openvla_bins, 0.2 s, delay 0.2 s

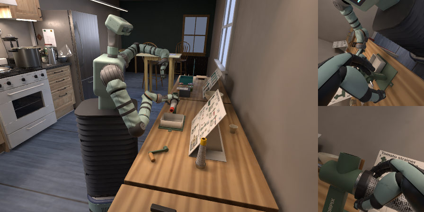R 106 -27 1268, 56 46 69, 82 -41 -39, 60, tips 13 4 105, 19 79 105, 4 74 105. L 46 -236 1459, 20 93 31, 28 -35 89, 45, tips 13 -10 104, 20 -68 106, 6 -68 105. Base. Camera 598, 2 -93 -37

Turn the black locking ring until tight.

128 127 129 129 132 88 225 128 128 128 128 128 128 128 126 128 128 128 128 128 128 128 143 128 128 128 128 128 128 128 128 128 128 128 128
